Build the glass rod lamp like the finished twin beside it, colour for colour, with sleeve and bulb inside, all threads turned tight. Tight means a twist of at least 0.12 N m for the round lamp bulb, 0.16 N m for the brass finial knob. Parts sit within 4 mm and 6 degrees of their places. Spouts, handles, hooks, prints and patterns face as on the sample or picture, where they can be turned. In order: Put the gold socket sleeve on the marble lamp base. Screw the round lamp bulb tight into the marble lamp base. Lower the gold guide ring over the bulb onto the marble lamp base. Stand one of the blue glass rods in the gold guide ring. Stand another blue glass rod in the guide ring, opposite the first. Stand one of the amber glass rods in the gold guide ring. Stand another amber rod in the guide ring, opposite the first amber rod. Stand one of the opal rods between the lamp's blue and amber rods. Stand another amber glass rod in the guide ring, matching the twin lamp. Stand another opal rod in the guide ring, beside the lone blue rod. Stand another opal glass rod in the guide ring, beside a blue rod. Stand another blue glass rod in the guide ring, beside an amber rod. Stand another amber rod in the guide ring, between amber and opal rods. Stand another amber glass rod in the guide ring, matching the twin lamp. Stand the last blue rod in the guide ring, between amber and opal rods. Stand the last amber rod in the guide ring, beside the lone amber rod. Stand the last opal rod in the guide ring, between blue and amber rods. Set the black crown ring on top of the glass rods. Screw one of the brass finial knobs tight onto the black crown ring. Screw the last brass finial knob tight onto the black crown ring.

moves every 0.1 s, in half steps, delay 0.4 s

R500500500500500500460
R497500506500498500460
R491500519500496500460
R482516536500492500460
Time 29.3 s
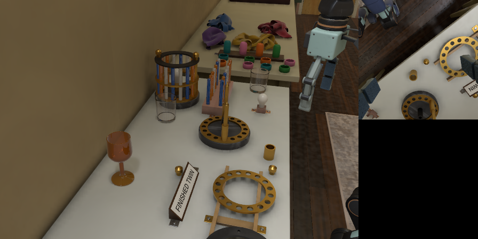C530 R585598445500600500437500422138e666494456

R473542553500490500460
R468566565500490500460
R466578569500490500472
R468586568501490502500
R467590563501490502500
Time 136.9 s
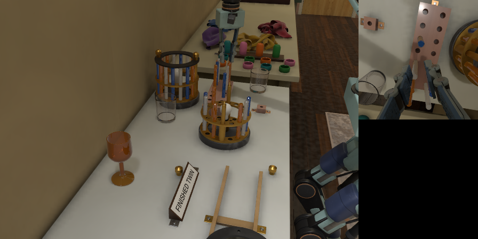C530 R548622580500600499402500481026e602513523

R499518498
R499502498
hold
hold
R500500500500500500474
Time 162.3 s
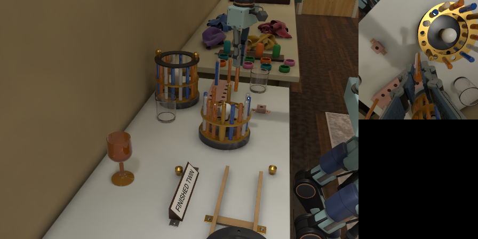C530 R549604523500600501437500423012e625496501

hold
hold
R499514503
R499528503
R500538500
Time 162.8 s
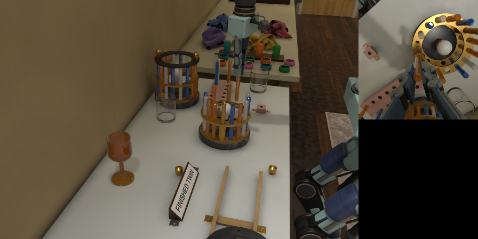C530 R549608519500600500440500420012e624497501

R500540500
R500546500500498500500
R500548500
R500546500
R500544500
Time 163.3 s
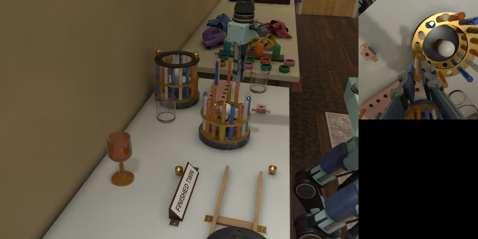C530 R549617520500600500440500420012e620498502

R500534500
R500522500
R500512500
R500504500
hold
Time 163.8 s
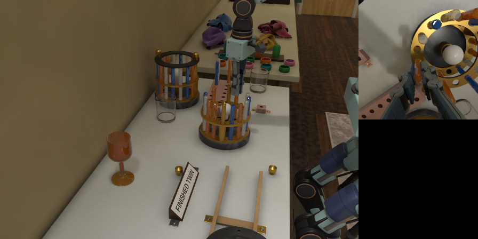C530 R548629520500600500440500420012e614501503

hold
R500500500500500500513
hold
hold
hold
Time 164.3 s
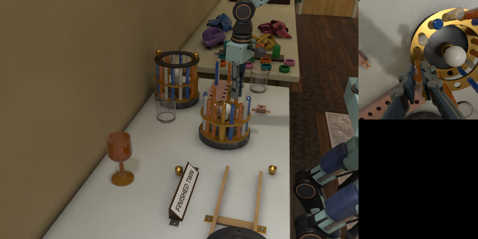C530 R548630520500600500440500420012e613502503

R500486500
R500462500
R500442504500502500500
R499434510500506500500
R494440534500510500500
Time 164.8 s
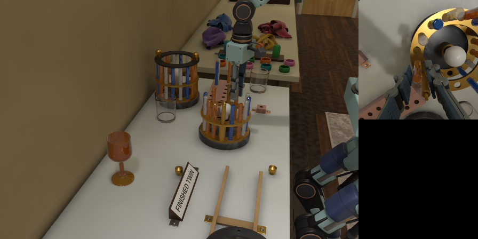C530 R548629520500600500440500420026e614501503

R491452568500516500500
R488466598499520498500
R485480613499522498500
R484492618500524500500
R486500622501524502500
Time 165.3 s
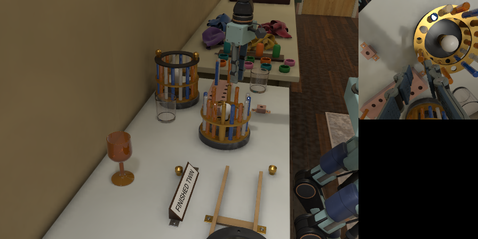C530 R547612530500600500433500426026e620498503

R486506622501526502500
R485512620502526499500
R484518618502524499500
R484526616501522502500
R486536608501522502500
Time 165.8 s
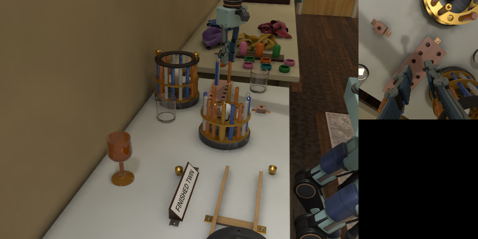C530 R543611563500600499417499444026e610505515

R488548595503520501500
R492558565503516501500
R495564531501510502500
R498562508
R498556501
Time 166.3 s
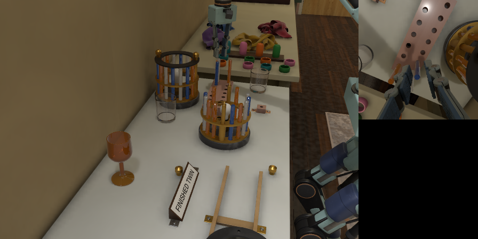C530 R539619589501600499408500460026e599521532

R499538498503500501500
R499518498
hold
hold
R500498500500500500475
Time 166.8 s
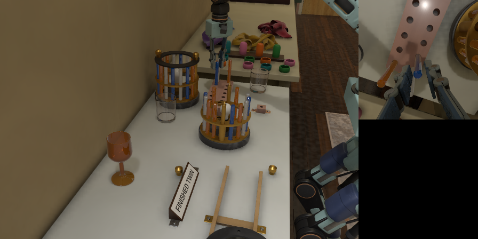C530 R538635594500600499407500464026e594528536

hold
hold
hold
hold
hold
R500496500
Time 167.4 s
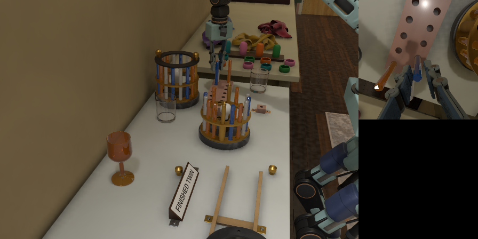C530 R538635594500600499407500464014e594528536

R500476500
R502452499
R504428486
R507418468500498500500
R511412440500496500500
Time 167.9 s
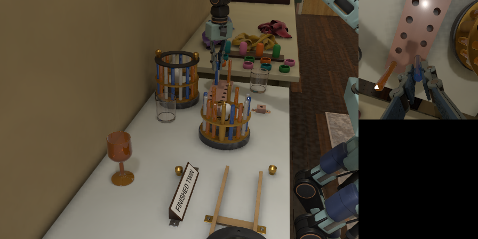C530 R538633594500600499407500464012e595527536

R514412417500494500500
R518418404499494498500
R518428397499494498500
R520436391497494499500
R520442388497494499500
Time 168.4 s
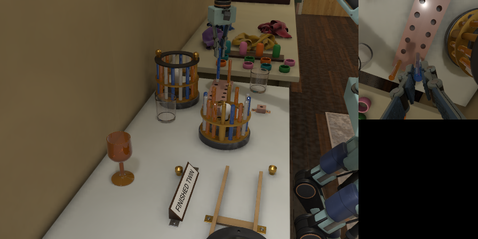C530 R541611582499600500408499462012e604513525

R521450386499494498500
R522458378499492498500
R521470374499494498500
R522486378498494497500
R521514386498494497500
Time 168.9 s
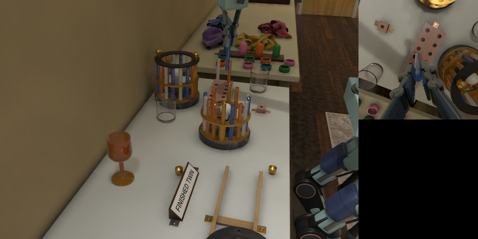C530 R546595555499600500410499457012e620499508

R518540399497494499500
R511566428498494501500
R507580457
R503568482497498499500
R501548495
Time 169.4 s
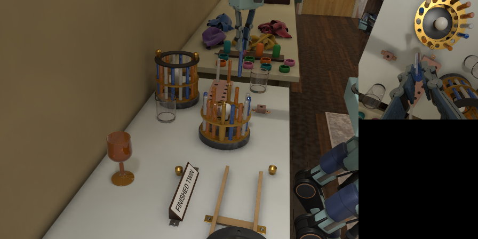C530 R552593520500600500413500451012e633494499

R502524499
hold
R500498500
hold
R498502501
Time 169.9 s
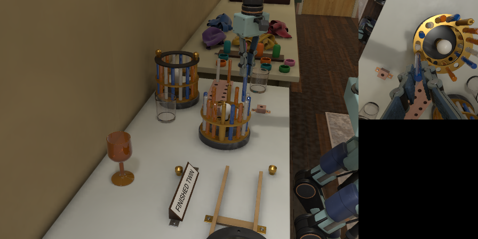C530 R554609515500600499414500449012e629495499

R498514501
R498526501
R498536501501500502500
R500540500
R500544500
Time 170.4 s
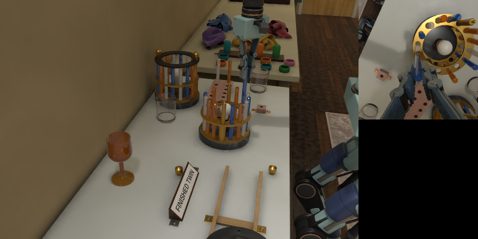C530 R553610515500600499414500449012e628495499

R500548500
R500548500
R500542500
R502534499
R500524500
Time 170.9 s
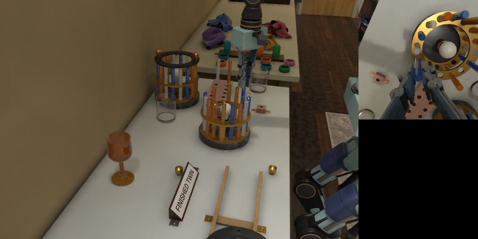C530 R553620515500600500414500449012e622497499

hold
R500502500
hold
hold
R500500500500500500513
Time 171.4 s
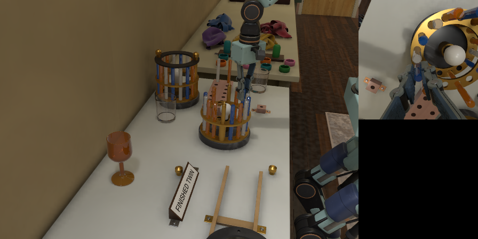C530 R553629515500600499414499449012e617500500

hold
hold
hold
R500484500
R500458500
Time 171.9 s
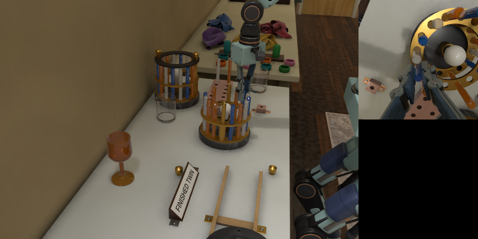C530 R553629515499600500414499449019e617500500

R500438507500498500500
R498432517499496498500
R498438545499492498500
R501450585500490500500
R500466616500488500500
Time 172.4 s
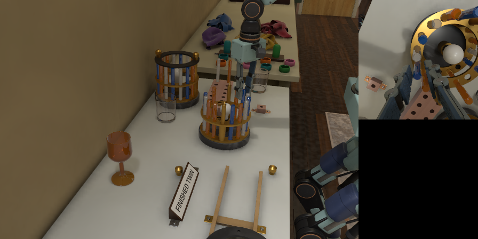C530 R553623515499600500414499449026e622497499

R500478627500486500500
R500490630502486499500
R500498630502486499500
R500504630502484499500
R500508630500484500500
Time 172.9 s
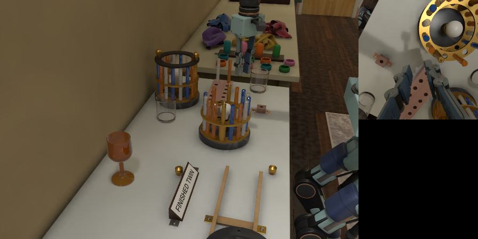C530 R553609539499600499420499440026e624497506

R501516629501486502500
R502524631503486501500
R501536620503486501500
R498550608503488501500
R499564582503490501500
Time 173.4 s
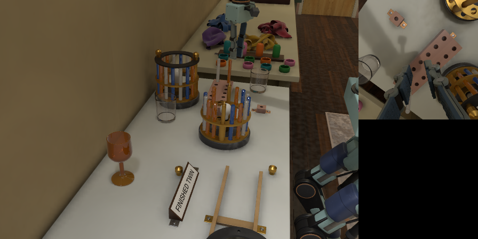C530 R553610571500600498428499431026e613505521

R499570542503492501500
R498568513
R498562501
R500546500
R499520498
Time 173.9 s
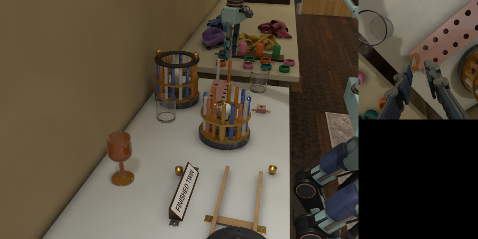C530 R553625599500600499437499423026e605519538

R499502498
hold
hold
hold
hold
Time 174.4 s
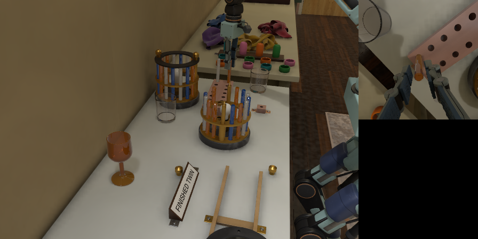C530 R553634600500600500437500422026e603522540

R500500500500500500475
hold
hold
hold
hold
hold
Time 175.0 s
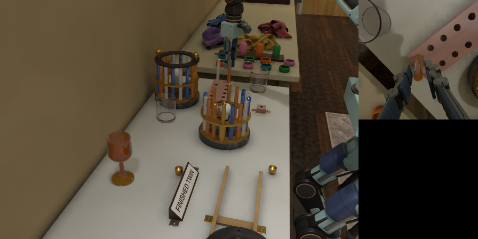C530 R553634600500600500437500422019e603522540

R500496500
R500474500
R500450496500498500500
R497436483500492500500
R490434464500484500500
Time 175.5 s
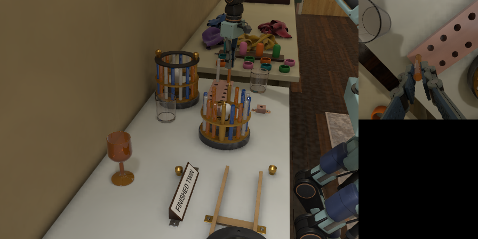C530 R553634599500600500437500422012e603522540

R482434434497478499500
R477438405497472499500
R475448390500468500500
R472456384500466500500
R472462384499466498500
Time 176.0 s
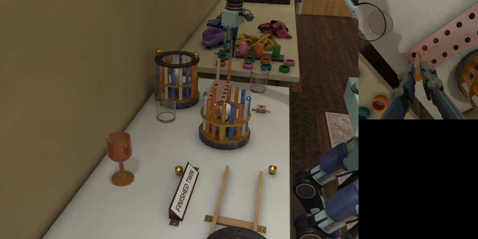C530 R551618591499600500446499416012e608514533

R471466383499464498500
R472472380499464498500
R472478380497464499500
R471484378497466499500
R472490384498468501500
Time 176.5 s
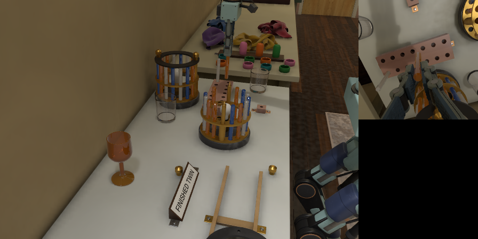C530 R543605557500600501478500402012e614504517

R476504400498472501500
R481516423500476500500
R489528458500484500500
R495530484498492501500
R499518498
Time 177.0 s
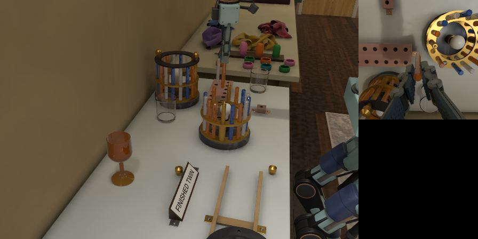C530 R536603529500600500506500400012e616501508

hold
R500500500500500500500
hold
R500504500
R500514500
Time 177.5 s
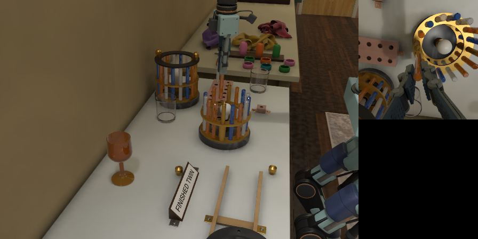C530 R535608523500600499514499401012e614502507

R501528502
R501538502
R500542500
R500546500
R500548500
R499548498
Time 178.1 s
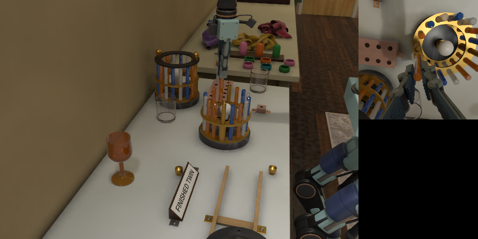C530 R535615523500600499514499401012e612503508

R499542498
R500532500
R500522500
R500510500
hold
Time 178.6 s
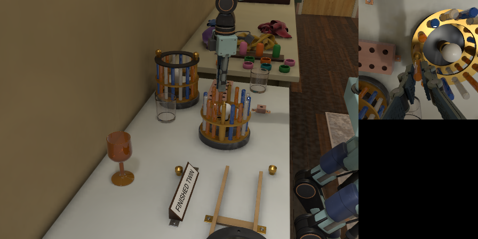C530 R535627523500600499514499401012e607506509

hold
R500500500500500500513
hold
hold
hold
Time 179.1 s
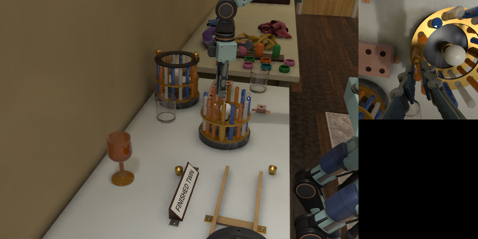C530 R535629523500600499514500401012e605507509

hold
R500484500
R500456500
R501436506
R502432515
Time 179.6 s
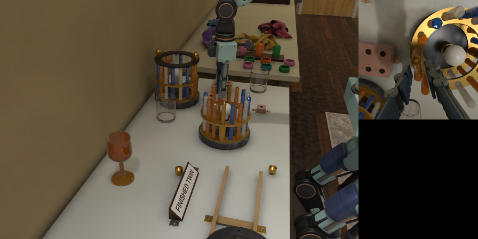C530 R535629523500600499514500401026e605507509

R505444544499498498500
R505454580
R508470609
R511484621500498500500
R512494623
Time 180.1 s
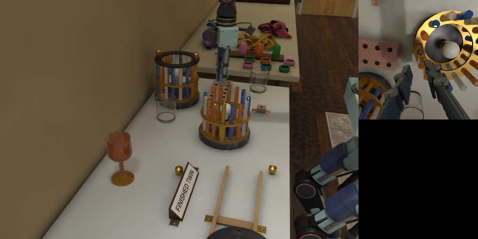C530 R535614527499600500515500401026e612503509

R511500626502498499500
R511506626502498499500
R511514626
R511520626501498502500
R509526622
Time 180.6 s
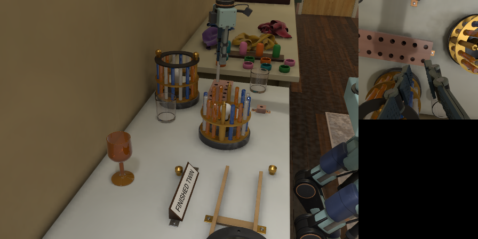C530 R538610563500600499516499401026e610507521

R509536615501498502500
R507548600
R506558570503498501500
R501564534
R498562508
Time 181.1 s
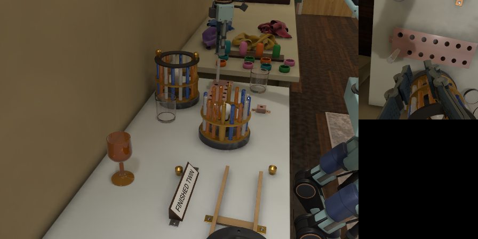C530 R541618596500600498518498402026e605520539

R500556500
R500538500
R500518500500500500500
hold
hold
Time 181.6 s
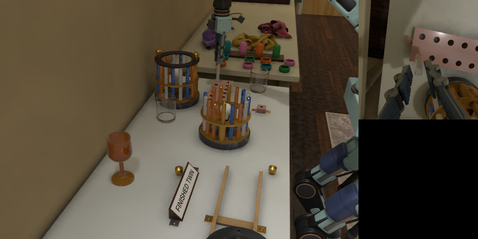C530 R541634603500600499519499402026e602530547

R499498498500500500475
hold
hold
hold
hold
hold
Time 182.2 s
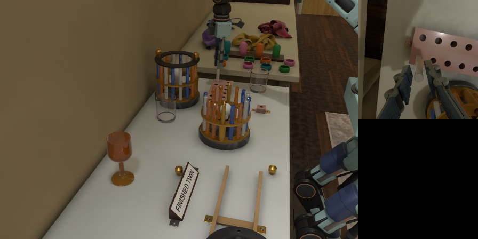C530 R541635603500600499519499402024e601531548

R500494500
R500474500
R501452497
R498438485500494500500
R493432465500490500500
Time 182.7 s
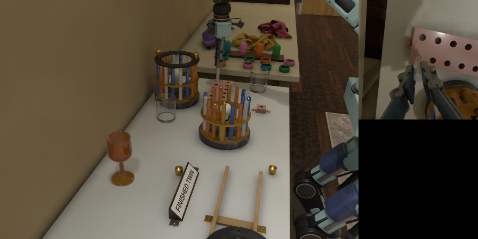C530 R541634603500600499519499402013e601531547

R487424438500486500500
R481420416500482500500
R479424405499478498500
R479430401499478498500
R480436398499478498500
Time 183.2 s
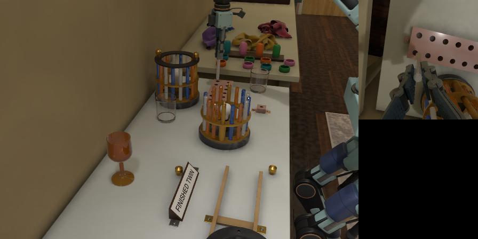C530 R540617595499600499526500403012e605521541

R479436392499476498500
R477442393499474498500
R477448389500474500500
R476456387498476501500
R475466382497476499500
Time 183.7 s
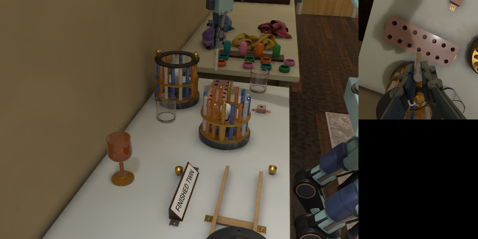C530 R534598568500600500545500411012e610509526

R474480383499476498500
R475498385500476500500
R478526395498476501500
R483554415498478501500
R488578444498482501500
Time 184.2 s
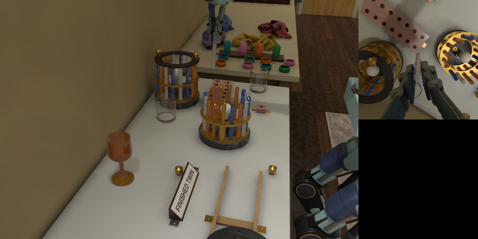C530 R528588536500600500565500424012e612504514

R493584469500484500500
R497566488500490500500
R498542497498496501500
R500518500498498501500
hold
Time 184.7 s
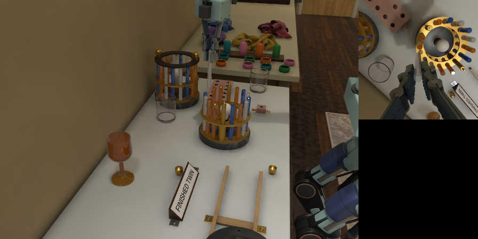C530 R524603516500600500579500438012e608506510

hold
R500514500
R500528500
R500538500
R500540500
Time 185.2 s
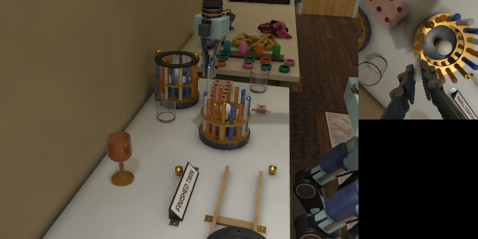C530 R524609516500600499580499440012e606507511

R500544500
R500548500
R500548500
R500544500
R499534498
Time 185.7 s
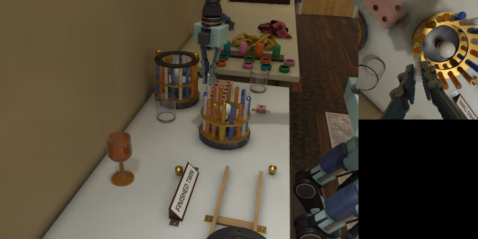C530 R523617516500600499580499440012e603510511

R499524498
R502512499
hold
hold
hold
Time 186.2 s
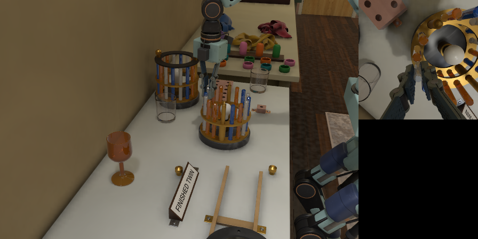C530 R523629516500600499580499440012e599513512

R500502500500500500513
hold
hold
hold
hold
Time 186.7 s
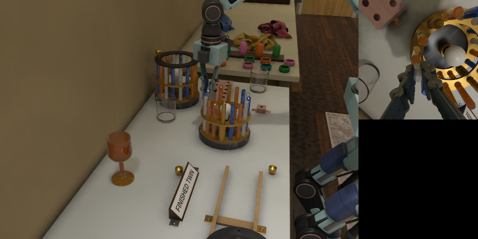C530 R524630515500600499580500440016e599513512

hold
R500484500
R500456500
R500436496500504500500
R502432483500508500500
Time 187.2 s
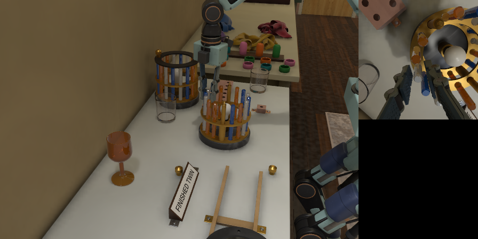C530 R524630515500600499580499440026e599513512

R503442454499514498500
R506456415499520498500
R510472386502524499500
R511486373502526499500
R510494371500528500500
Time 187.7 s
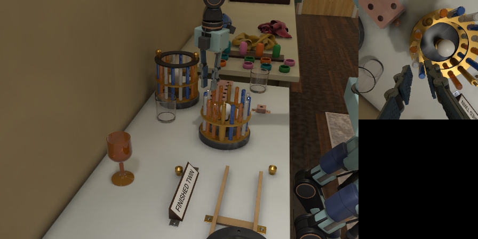C530 R524615511500600499576499435026e604508509

R510502371500530500500
R512508370500532500500
R512512370497534499500
R509516372497534499500
R509518372498534501500
